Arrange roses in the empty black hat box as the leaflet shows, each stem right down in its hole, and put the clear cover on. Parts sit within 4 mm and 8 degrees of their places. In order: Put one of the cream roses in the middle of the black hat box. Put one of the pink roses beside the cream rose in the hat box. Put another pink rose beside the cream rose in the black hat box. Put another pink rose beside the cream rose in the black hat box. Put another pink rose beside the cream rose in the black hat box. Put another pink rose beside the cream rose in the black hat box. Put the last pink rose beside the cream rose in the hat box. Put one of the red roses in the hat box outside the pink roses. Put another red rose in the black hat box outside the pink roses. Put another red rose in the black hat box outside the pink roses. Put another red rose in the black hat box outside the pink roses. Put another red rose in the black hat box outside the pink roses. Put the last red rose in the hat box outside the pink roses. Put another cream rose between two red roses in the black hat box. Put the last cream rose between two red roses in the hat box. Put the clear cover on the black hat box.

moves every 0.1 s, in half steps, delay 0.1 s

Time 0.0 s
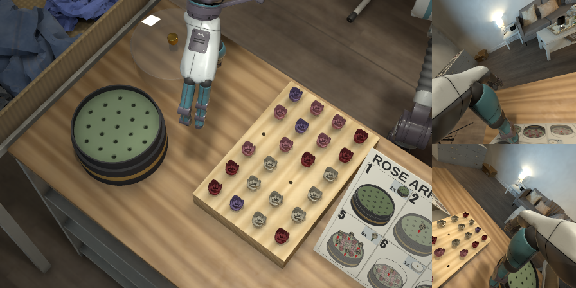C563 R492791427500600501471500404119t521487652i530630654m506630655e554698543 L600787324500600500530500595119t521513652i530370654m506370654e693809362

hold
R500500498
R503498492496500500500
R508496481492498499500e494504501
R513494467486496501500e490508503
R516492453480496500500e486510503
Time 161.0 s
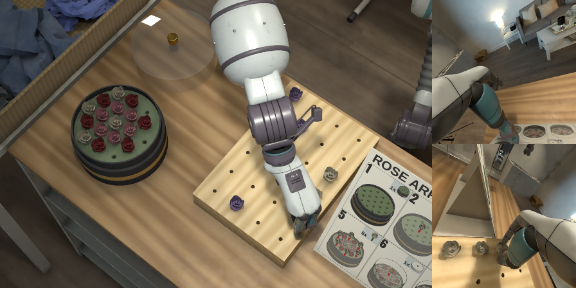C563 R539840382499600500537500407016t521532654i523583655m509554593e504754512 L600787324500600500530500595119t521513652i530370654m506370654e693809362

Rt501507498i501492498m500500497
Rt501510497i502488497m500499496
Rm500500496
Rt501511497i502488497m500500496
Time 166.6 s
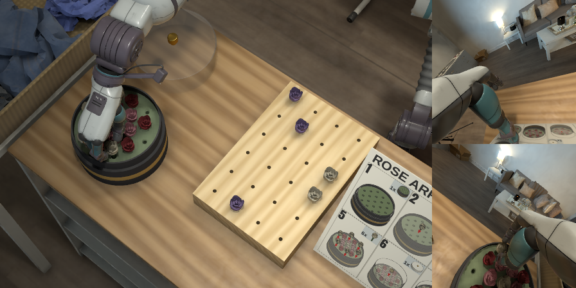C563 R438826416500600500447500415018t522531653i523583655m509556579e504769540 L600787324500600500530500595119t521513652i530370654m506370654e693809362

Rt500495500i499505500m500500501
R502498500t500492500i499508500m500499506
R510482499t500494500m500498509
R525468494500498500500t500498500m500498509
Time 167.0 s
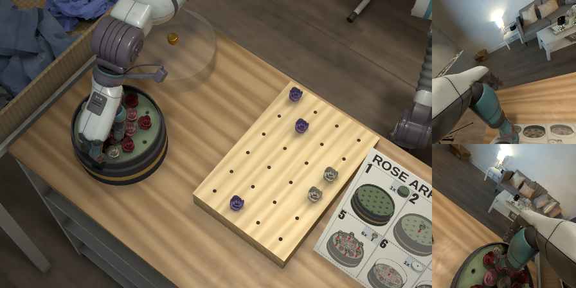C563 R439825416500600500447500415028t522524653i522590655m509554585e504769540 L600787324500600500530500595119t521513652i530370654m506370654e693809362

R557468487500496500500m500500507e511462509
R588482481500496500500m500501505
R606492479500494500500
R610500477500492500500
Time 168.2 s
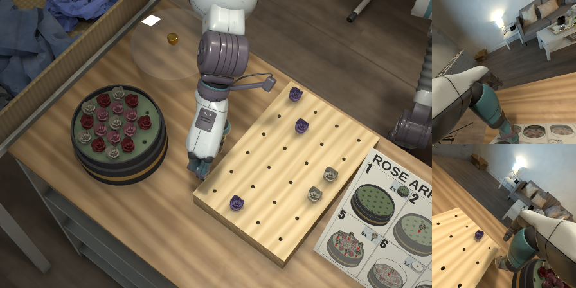C563 R498824404499600501460500408028t522524653i522592655m509555592e510751542 L600787324500600500530500595119t521513652i530370654m506370654e693809362

R610516477500492500500e496492476
R610516477500490500500e495492467
R610516477500490498500e497486464
R608516477500490498500e498480458
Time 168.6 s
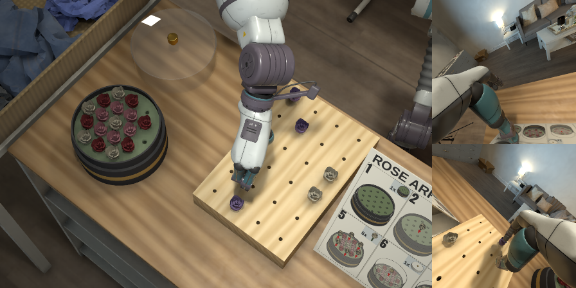C563 R520827400499600501466500406028t522524653i522592655m509555592e509749536 L600787324500600500530500595119t521513652i530370654m506370654e693809362

R608516477500492498500e500472448
R608514477498492498500e505466444
R600514478498492498500
R588514481
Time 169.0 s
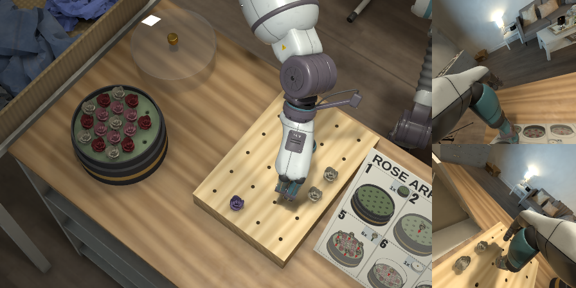C563 R541831396499600501471500404028t522524653i522592655m509555592e510741525 L600787324500600500530500595119t521513652i530370654m506370654e693809362

R553512488500496498500
R520510496
R500508500
R496506502
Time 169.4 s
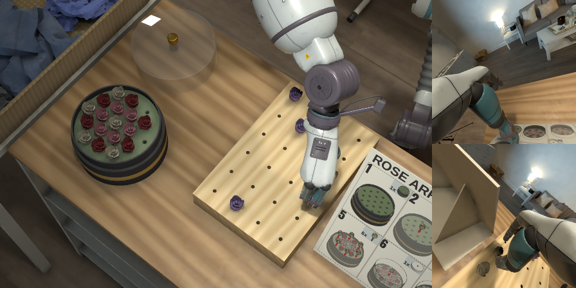C563 R549833394499600501472501404028t522524653i522592655m509555592e511739519 L600787324500600500530500595119t521513652i530370654m506370654e693809362

hold
hold
hold
R498520502t500504500i501495500
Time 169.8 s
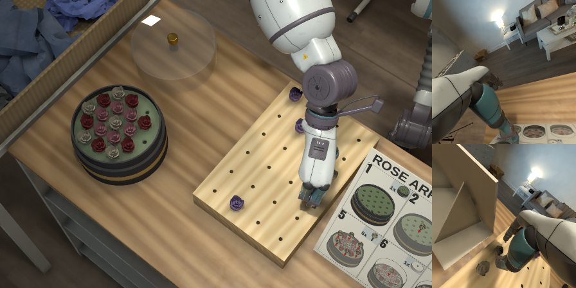C563 R548833394500600501472501404028t522524653i522592655m509555592e511740520 L600787324500600500530500595119t521513652i530370654m506370654e693809362

R496540504t500505500i501493500
R496544504
R498532502t499504500i500494500
R500516500t499504500i500494500
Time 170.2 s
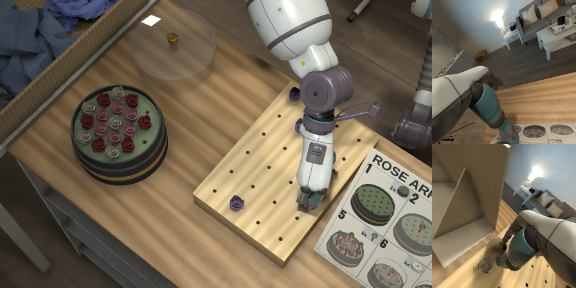C563 R547840395500600501472501404019t522530653i523584655m509555593e509743518 L600787324500600500530500595119t521513652i530370654m506370654e693809362

R500508500t500504500i501494500
Rt500504500i500499500
Rt500502500i500496499
Rt500505499i501492498m500500498
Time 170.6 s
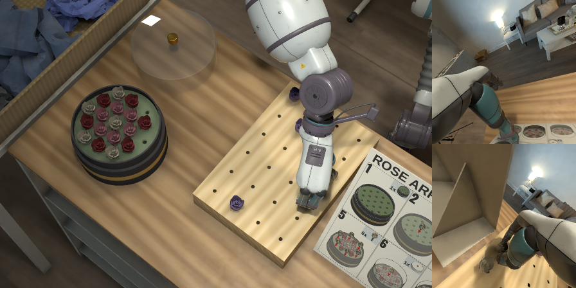C563 R548841395500600501472500404016t521532654i523582655m509555593e509744518 L600787324500600500530500595119t521513652i530370654m506370654e693809362

Rt501509498i502487497m500499496
Rt501510498i502487497
R500486502m500500496
R502462502m500500496
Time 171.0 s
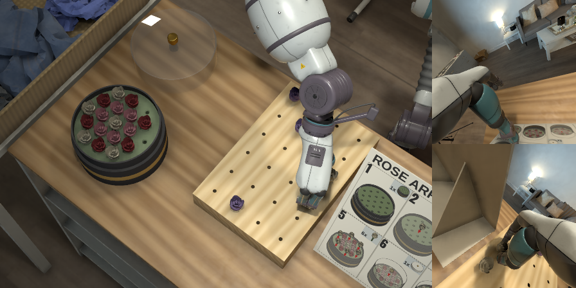C563 R547841395500600501472501404014t521533653i523580655m509554588e509744518 L600787324500600500530500595119t521513652i530370654m506370654e693809362

R502430500m500500496
R500404500t501510497m500500496
R486394505500502500500
R461398515500506500500i502489497m500500496
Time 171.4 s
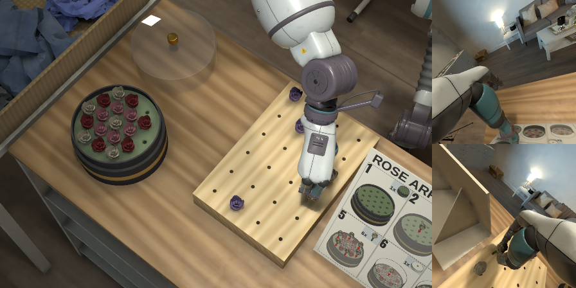C563 R547824395500600500472500404014t521532653i523580655m509554583e512738524 L600787324500600500530500595119t521513652i530370654m506370654e693809362

R432420524500510500500
R407446530500510500500m500501497e499530564
R393470535502510500500
R386486537502510500500
